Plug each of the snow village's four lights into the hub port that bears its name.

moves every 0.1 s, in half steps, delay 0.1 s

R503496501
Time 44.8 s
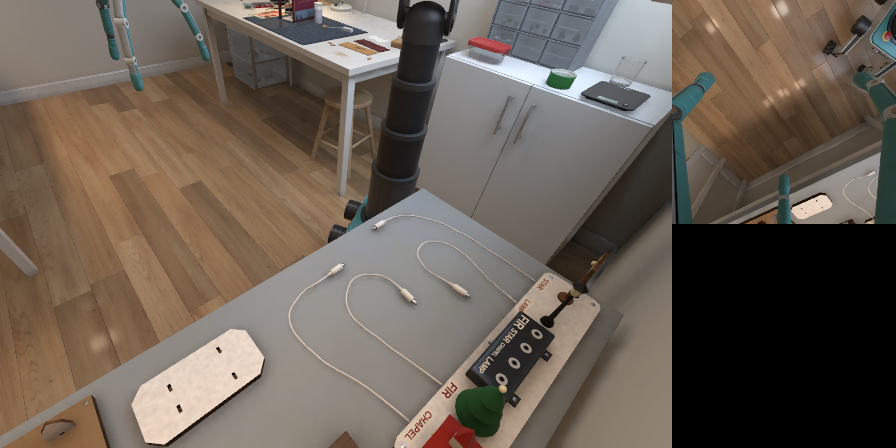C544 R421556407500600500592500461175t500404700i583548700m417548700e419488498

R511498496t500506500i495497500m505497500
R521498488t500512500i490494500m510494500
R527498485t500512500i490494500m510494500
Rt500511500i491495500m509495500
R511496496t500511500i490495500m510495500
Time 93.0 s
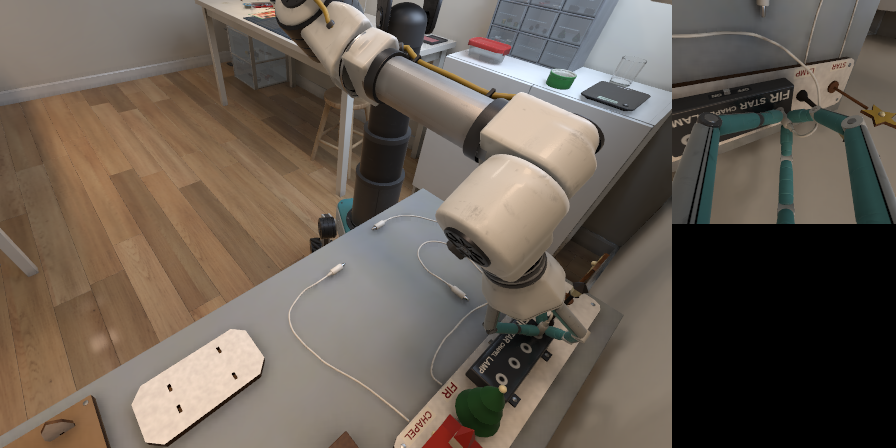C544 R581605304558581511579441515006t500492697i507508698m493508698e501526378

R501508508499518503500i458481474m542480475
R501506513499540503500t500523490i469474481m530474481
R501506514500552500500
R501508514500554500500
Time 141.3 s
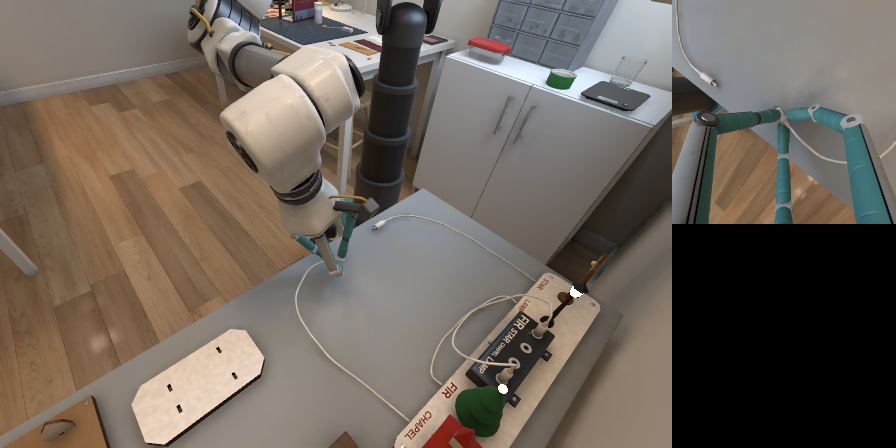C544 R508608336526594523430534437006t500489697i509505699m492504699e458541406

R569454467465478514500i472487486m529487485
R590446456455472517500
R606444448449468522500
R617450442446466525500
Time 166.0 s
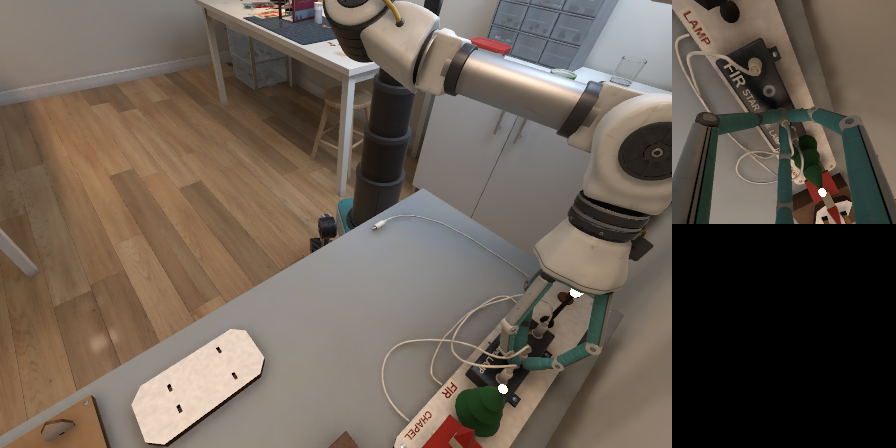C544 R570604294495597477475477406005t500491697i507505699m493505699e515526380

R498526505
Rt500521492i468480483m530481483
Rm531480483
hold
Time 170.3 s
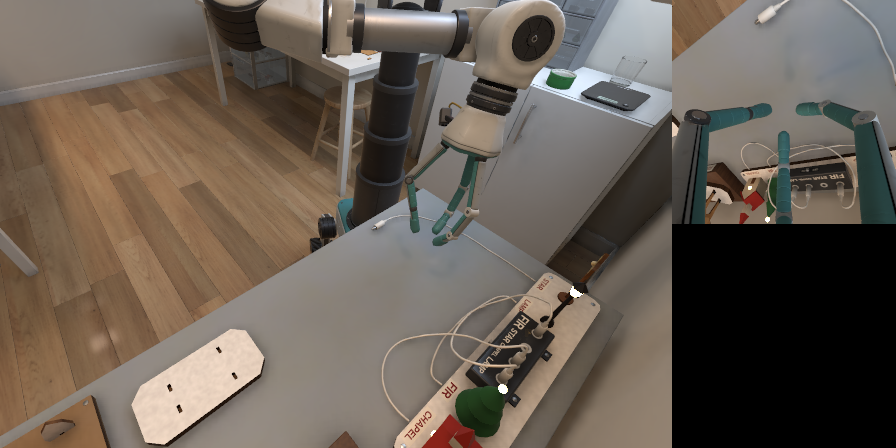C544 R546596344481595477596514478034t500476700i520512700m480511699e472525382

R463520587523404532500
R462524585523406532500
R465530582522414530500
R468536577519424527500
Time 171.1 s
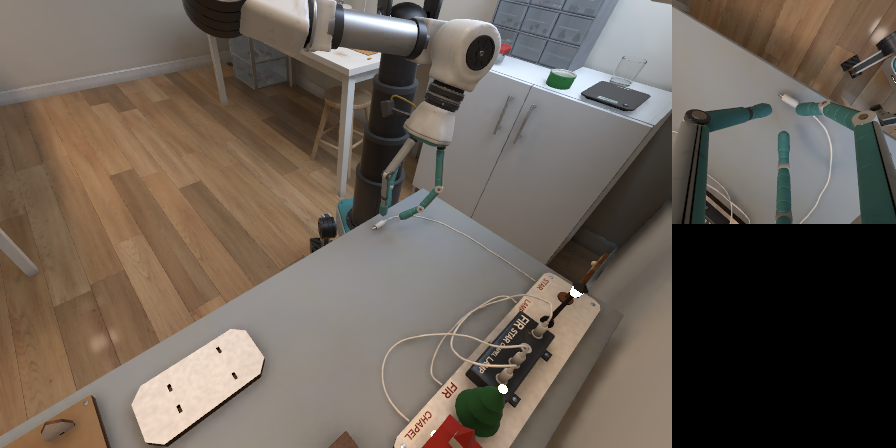C544 R535606367473593476572536559034t500476700i520512700m480511699e465521382

R497512514
hold
hold
hold
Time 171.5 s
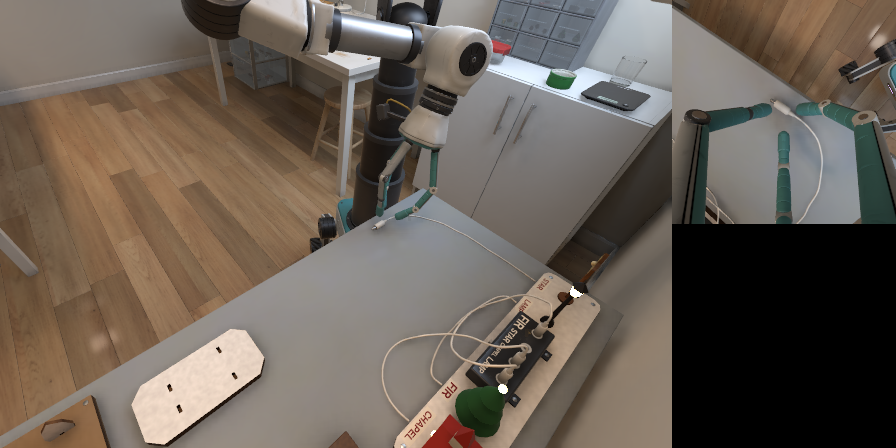C544 R534608369473593477570536561034t500476700i520512700m480511699e465522383

hold
hold
hold
R503500501
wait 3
R498508501500498500500t500504500i497498500m502499500
R494518500500496500500t500506500i495497500m504498500
R494524500t500506500i495497500m504498500
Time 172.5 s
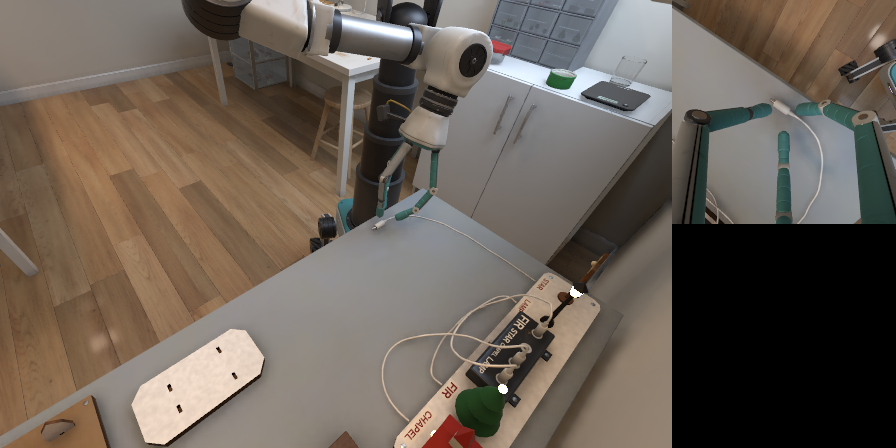C544 R534609369473593477570536561032t500478700i520511700m480511699e465522383

R496524501t500504500i496498500m504498500
R499520503t500504499i495497499m504498499
R501516502t500501500i499500500m502499500
R501512502
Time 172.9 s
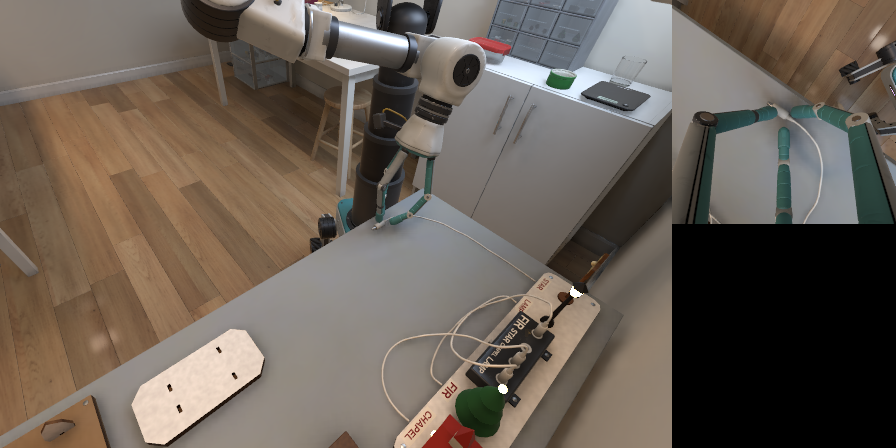C544 R533613369473593476570536562019t500485700i513508700m485508699e464523384

R501508502t500499500
R500504500
R497502499
R494502496
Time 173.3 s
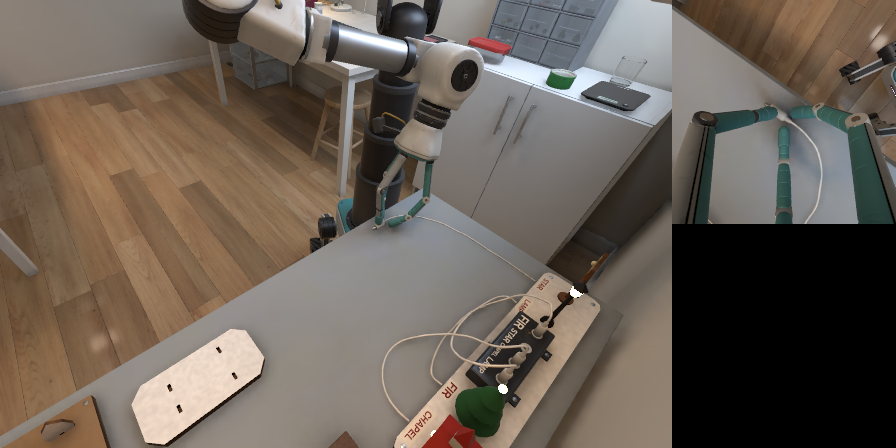C544 R533614369473593476569536562019t500484699i513508700m486508699e465523384

R493502494
R492502495t500499501
R492502495
Rt500499501
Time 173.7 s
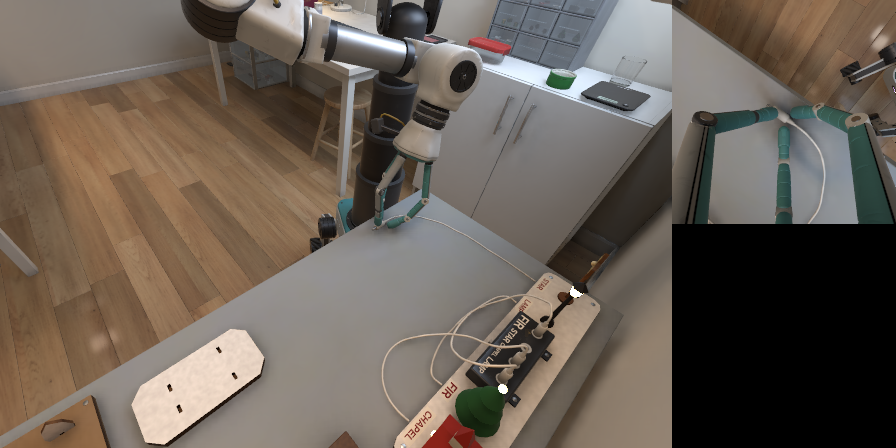C544 R532614368473593476569536562018t500485699i514508700m486508699e464523384

hold
hold
Ri497498500m502499500
Ri495497500m504498500
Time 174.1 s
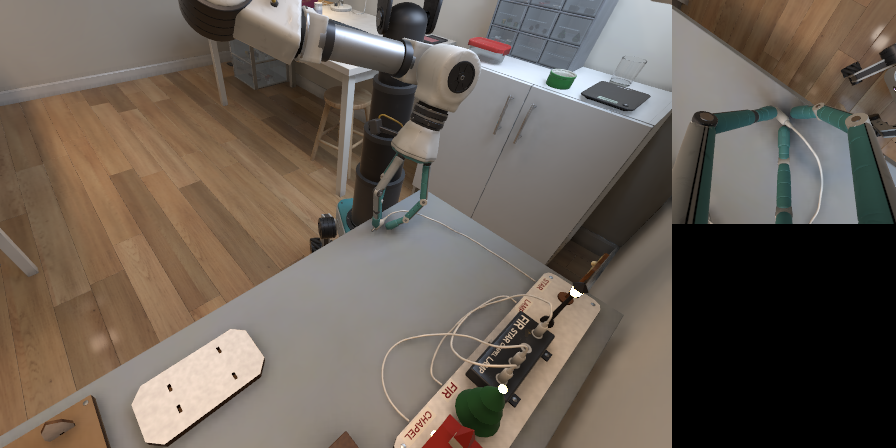C544 R532614367473593476569536562019t500484700i514508700m486508699e463523384

Rm504498500
Ri495497500m504498500
Ri499499500m504498500
Rt500505498i494496497m505497498
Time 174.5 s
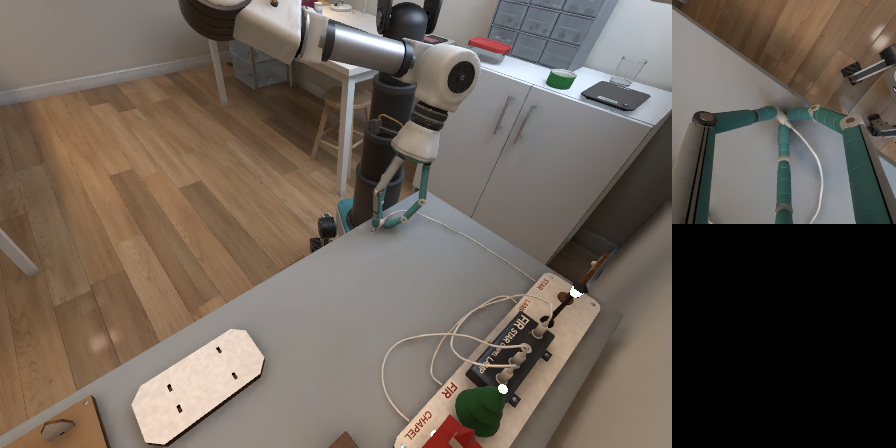C544 R532614367473593476569536562013t500484700i509505700m489506700e463523384

R500500500t500508497i490495495m508495496
R500492500i490495496m508495496
R501484502t500508498i490494496m510494496
R501468502t500508498i488493495m511494495
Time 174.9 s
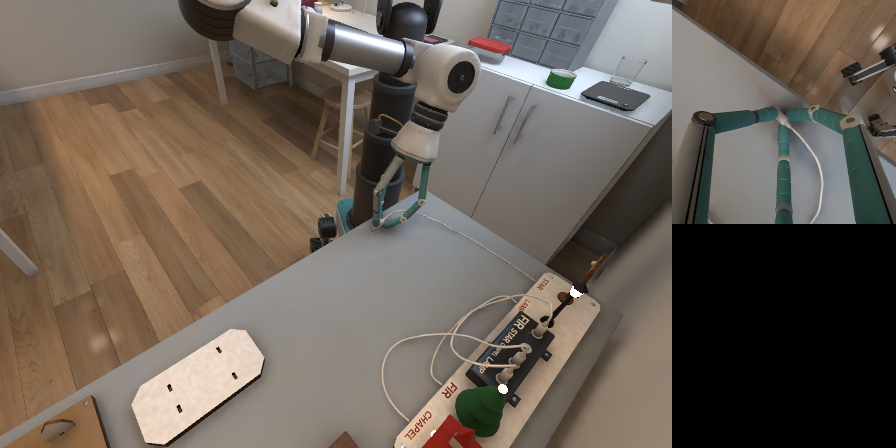C544 R531614367473593476569536562011t500486698i508505699m490505699e463523384

R501460502t500508498i487493495m513493495
R501464502t500508498i485493494m515493494
Rt500509497i484492493m516493494
Rt500510497i483492493m517492493
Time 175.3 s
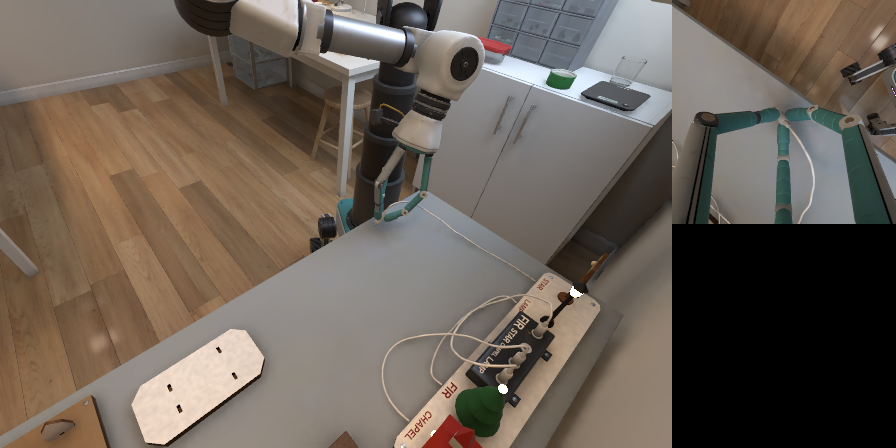C544 R531609367474593476570536562008t500488698i508504699m491505699e462521384

Rt500511496i481491491m519491492
Rt500512496i480490491m520491492
Rt500513496i478490490m521490491
R503496501t500513495i477489489m523489490
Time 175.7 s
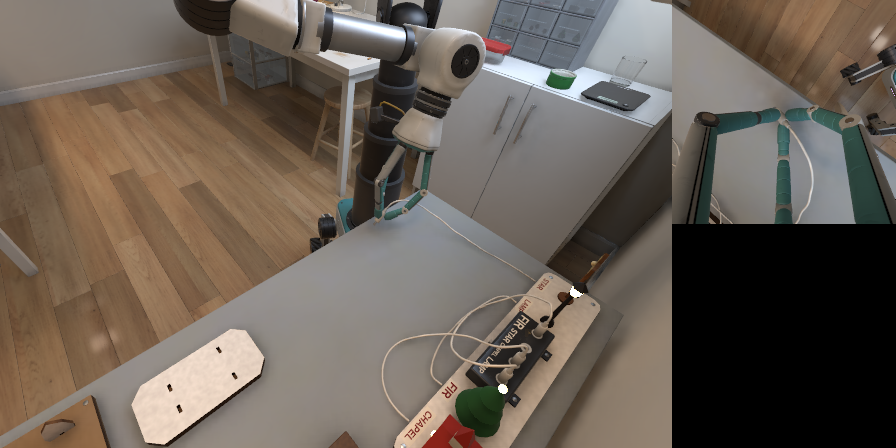C544 R531609367474593476570536562007t500488698i508504699m491505699e462521383

R507492495499502496500t500514495i476488489m524489489
R511484485501506491500t500515495i474487488m526488488
R520472464503512480500t500516494i473487487m527487487
R530462445505518470500i472487486m528487487
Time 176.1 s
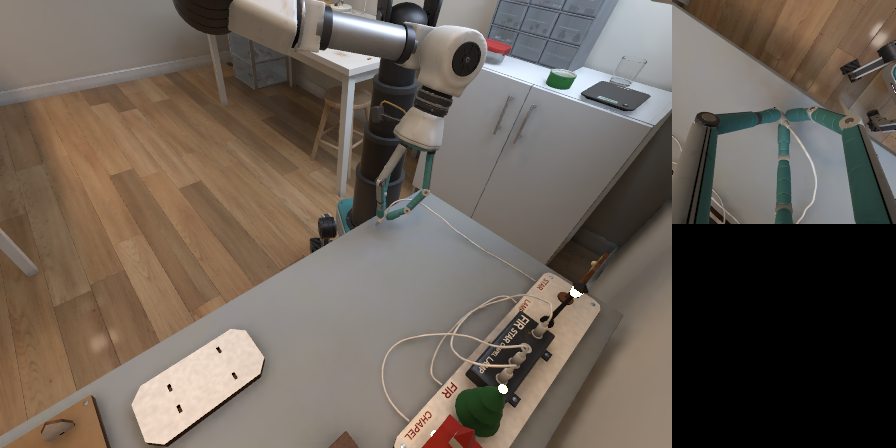C544 R533607366476594477571534561007t500489698i507504699m491505699e462520383

R539452423509524458500
R549448406511530451500
R555450393515532445500e463462499
R559456387517534444500
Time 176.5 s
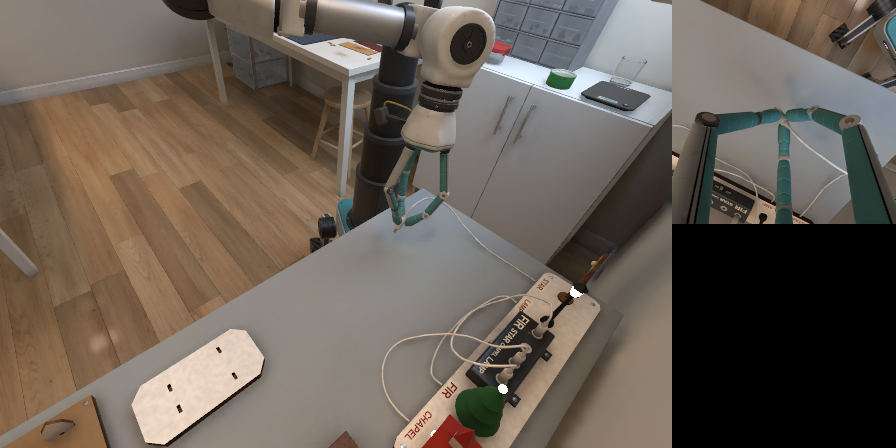C544 R540601354494599484584514552006t500489698i507504699m491505699e456516383

R560462384519534443500
R561468382521534444500
R563476381524534446500
R565484380527534447500i471488486m529487486
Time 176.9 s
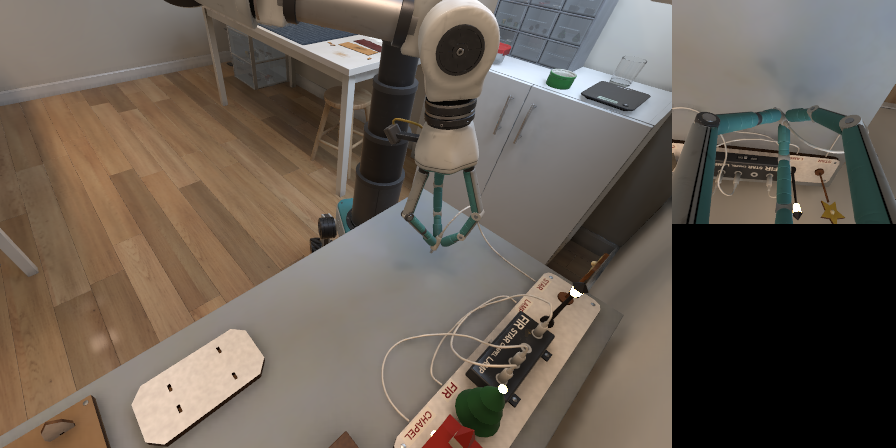C544 R551596337522597494592482535006t500489698i507504699m491505699e454512382

R566490382527532449500
R566498382527530453500
R566504388522524462500
R565510396516518470500
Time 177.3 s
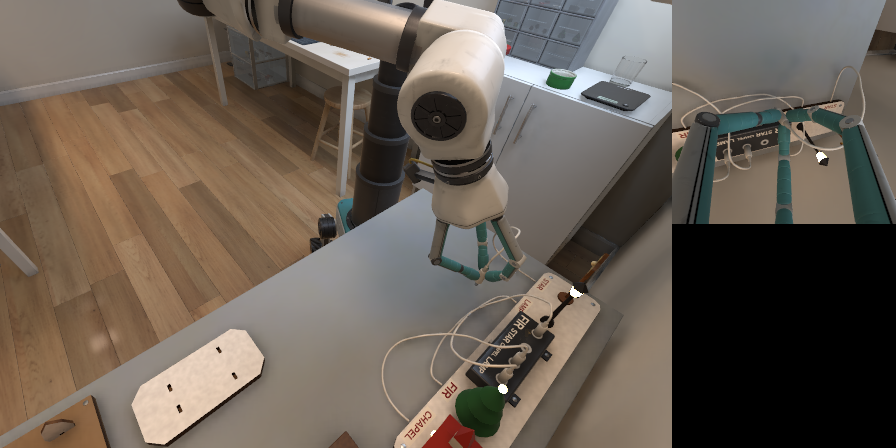C544 R563594318547588503587454515006t500490697i507505699m491505699e462514380

R560516410512512480500
R550518425t500515495m529488486
R541520445
R530518461
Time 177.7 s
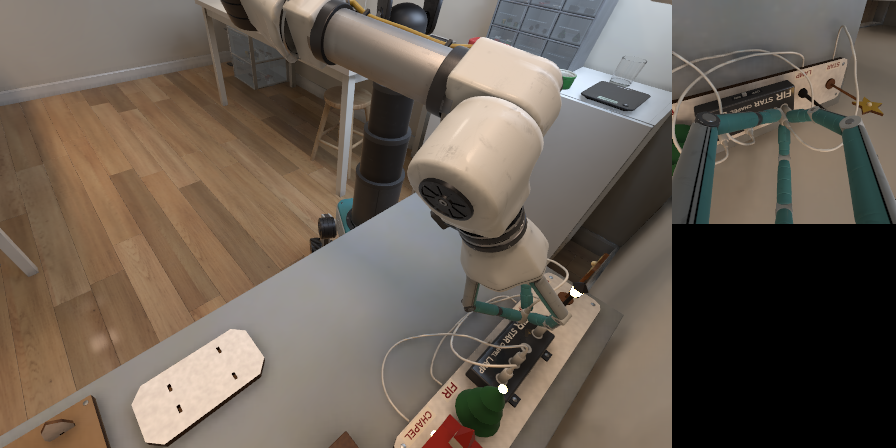C544 R573596304556582506582443506006t500490698i507506699m491505698e478516375

R520512475
R512508487
hold
Rt500514495m530488486
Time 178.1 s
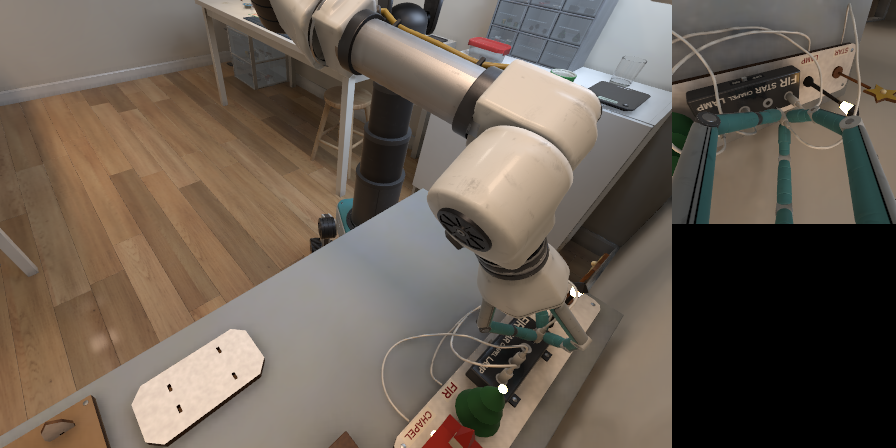C544 R576599299556582505582443505006t500490698i507506699m492506698e488516373

hold
hold
hold
hold
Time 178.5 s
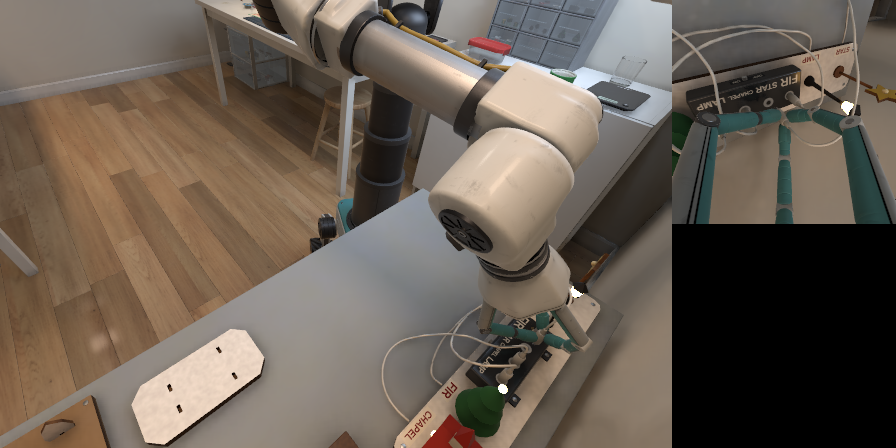C544 R576599299556582505582443505006t500490698i507506699m492506698e489516373

hold
hold
Ri471487485m530489485
hold
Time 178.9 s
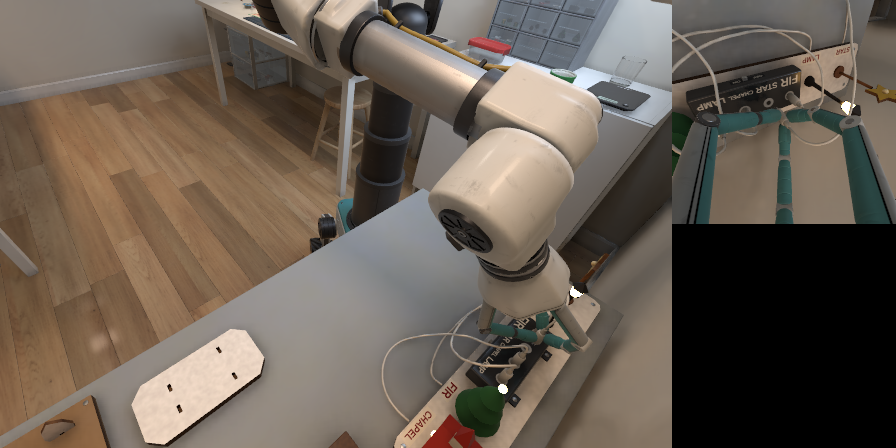C544 R576599299556582505582443505006t500490698i507506699m492506698e489516373

hold
hold
hold
hold
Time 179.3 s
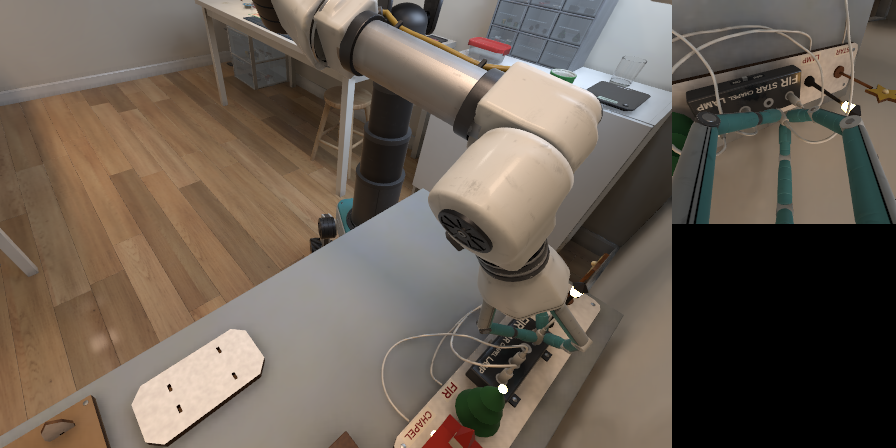C544 R576599299556583505582444505006t500490698i507505699m492506698e489516373

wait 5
R503500503498498507500
R503504503496496512500t500513496i470487485m530489486
R505508502495496515500e524486491
R503512503495496515500
R503514503
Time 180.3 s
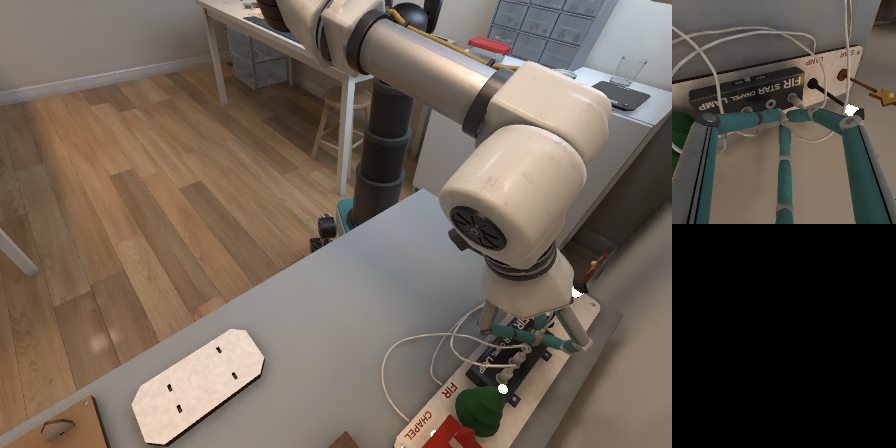C544 R576600299552585505585447507006t500489698i507505699m492506698e491515372

R500516504
R500516504
R500514504
R500514504
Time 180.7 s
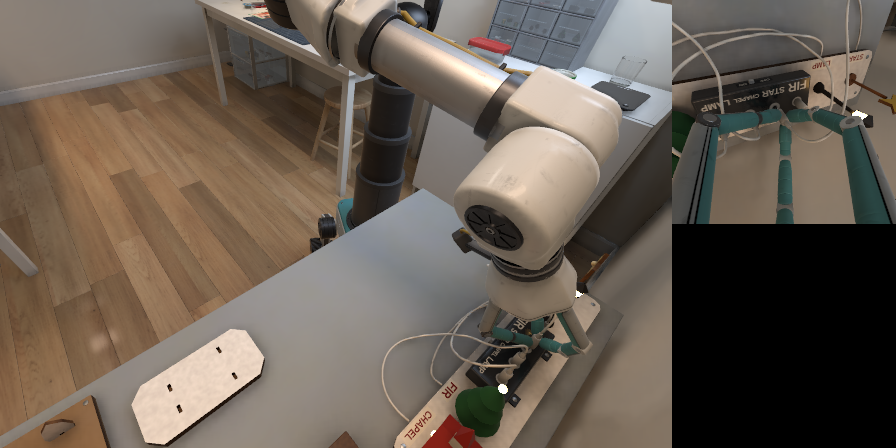C544 R576602299549587504587451509006t500490698i507506699m492507698e493514372

hold
hold
hold
R503502503
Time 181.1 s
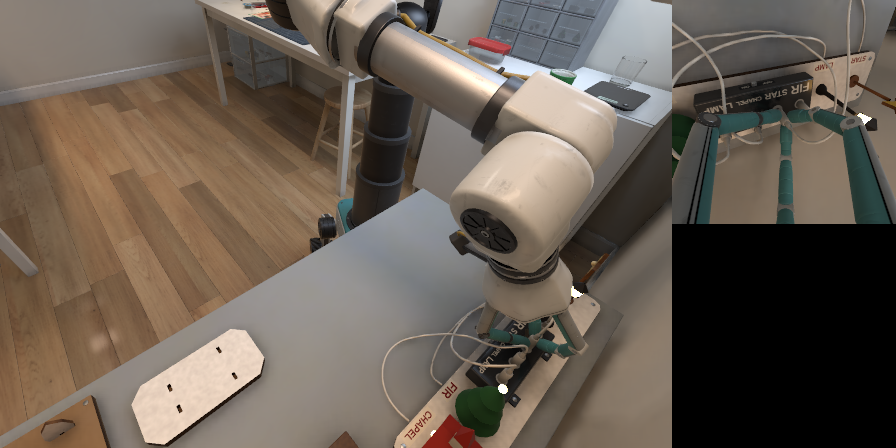C544 R576603299549587504587451509007t500490698i507506699m493507698e493515372

R503498503
hold
hold
hold
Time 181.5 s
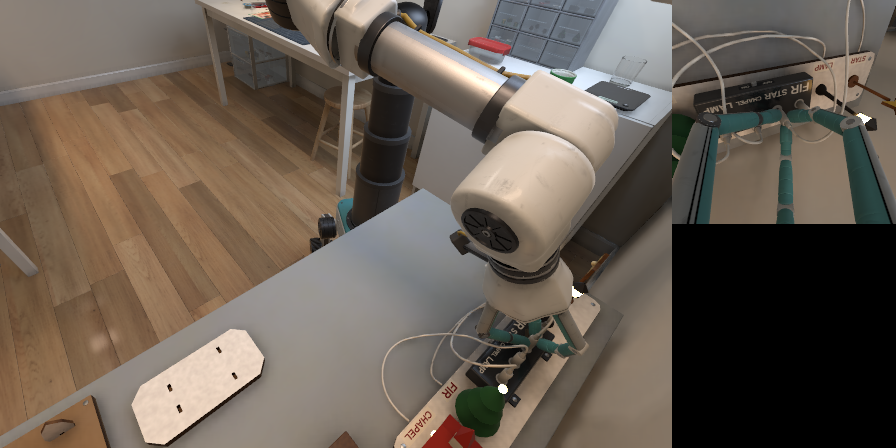C544 R576603299549587504587451509007t500490698i507506699m493507698e493515372

Rt500509497i473489487m525490488
Rt500504499i478492490m520492491
R503498503501500502500t500502500i482493493m516494494
R505498502500500506500t500501500i486494494m513495495
R505498502499500513500t500501500i488495495m510496496
R508498503497500520500t500501500i490496496m509496497
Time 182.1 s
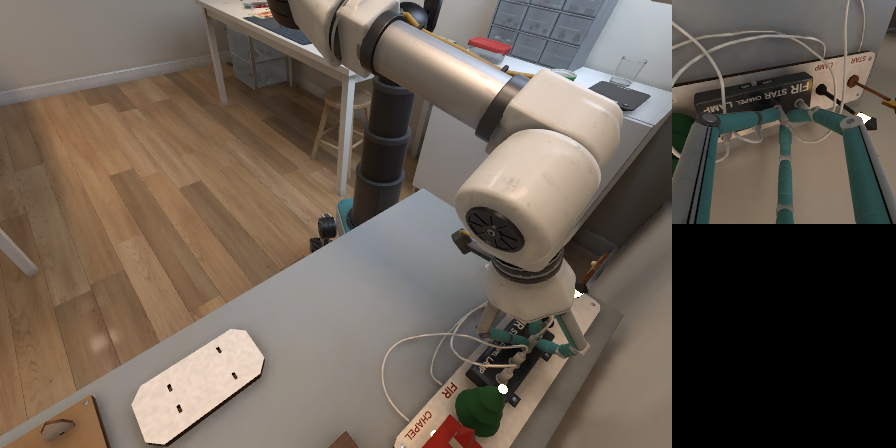C544 R576603299547588504588453509008t500488698i507506699m492507698e494514372

R510496503498500527500t500501500i491496497m508497498
R510496503498502529500t500500499i492497497m507497498
R510496503497502531500t500500499i493497498m506497498
R510496503498502529500t500503499i496496498m504495498
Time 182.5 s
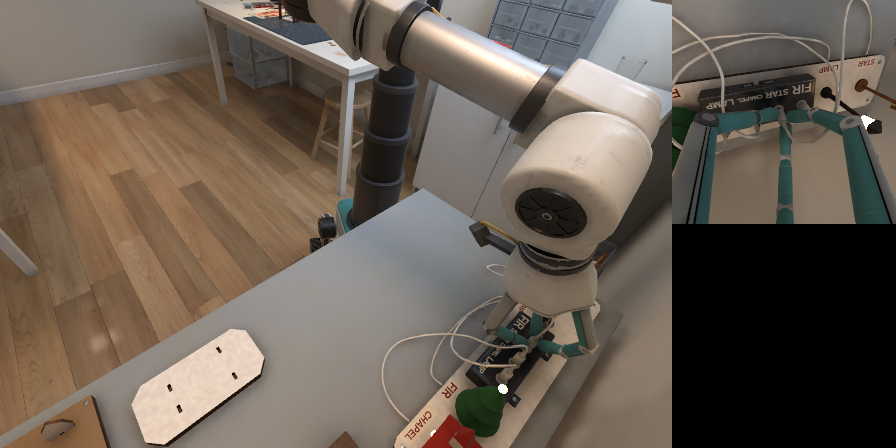C544 R576603299535594503593465509008t500487698i506506698m493507699e498512370

R508496503497500525500m503496499
Ri497496499m502496499
R503498503499500509500m502497499
hold
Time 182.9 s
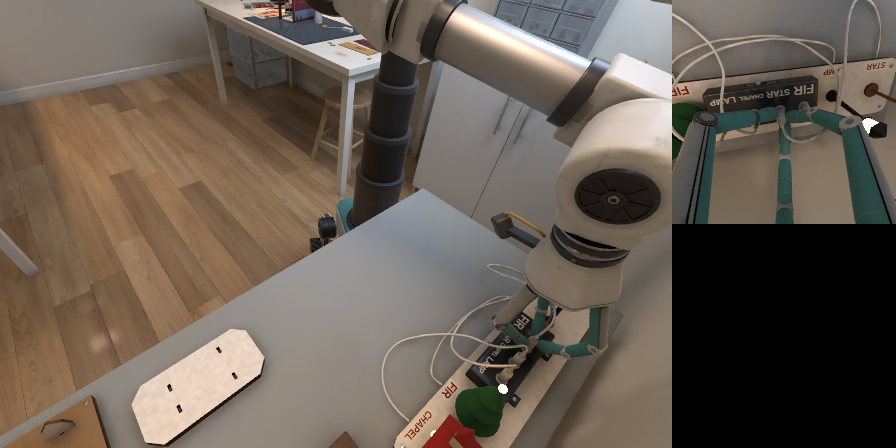C544 R576603299523597502597477509007t500486699i506505698m493505698e505510369

Rt500503499
hold
Ri497497499
Rt500506499i494495498m505495498
Rt500515495i483489492m516489492
Rt500525490i471482484m528482485
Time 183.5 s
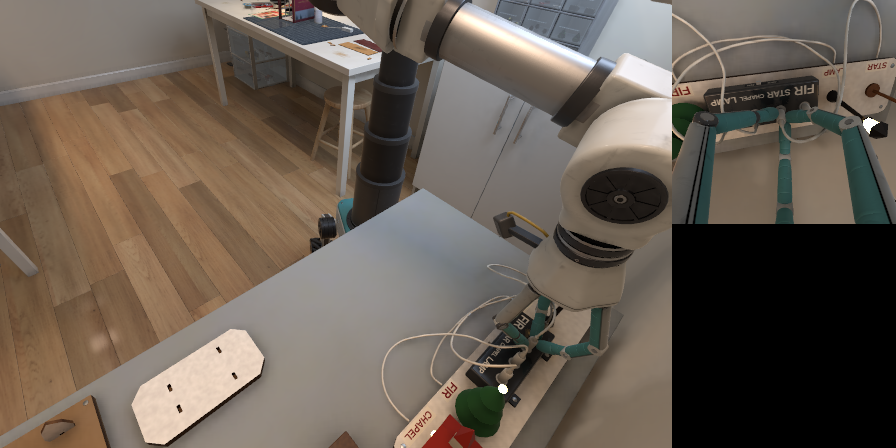C544 R576603299522597502597478509007t500486699i505505699m493505698e506509369

R501500504t500528488i468480481m531480482
R501502504t500526489i470480482m529481483
R501506504i471481483m528481484
R500510506t500525490
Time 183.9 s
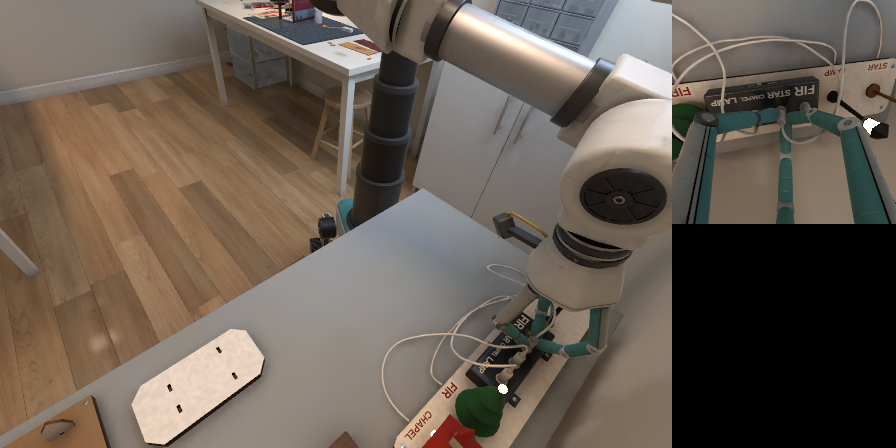C544 R576603299522597502597478509004t500488698i503505698m495505698e506510369

R500514506i471480483
R500516506
R500518506
hold
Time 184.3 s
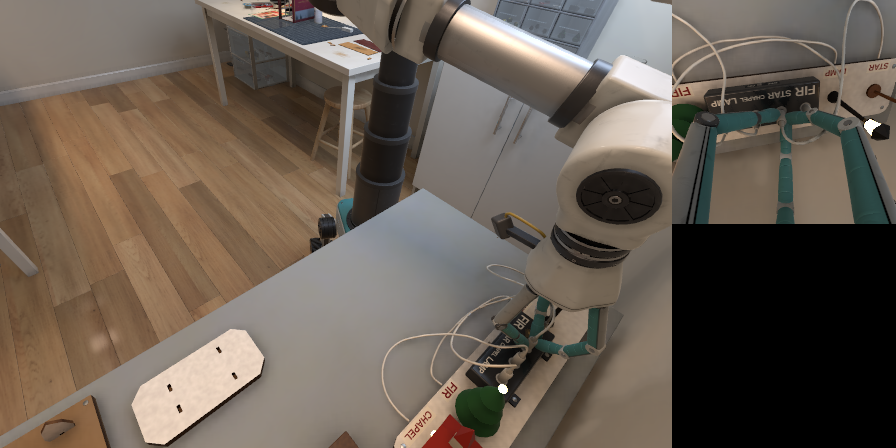C544 R576604299523597502597477509004t500488698i503505698m495506698e506510369

Rt500526489i470480482m529480483
hold
Rt500526489i469479481m530479482
hold
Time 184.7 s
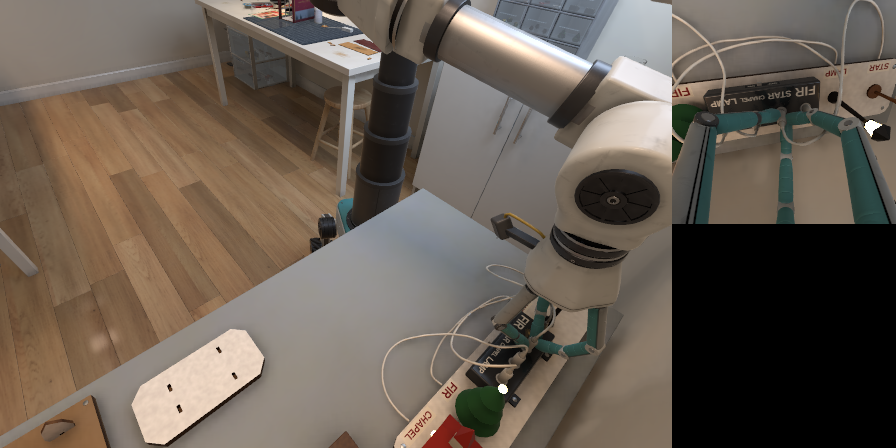C544 R576604299523597502597477509004t500489697i503505698m495506698e507510370

Rt500527489i468478481m531478481
hold
R503516507
R505518509
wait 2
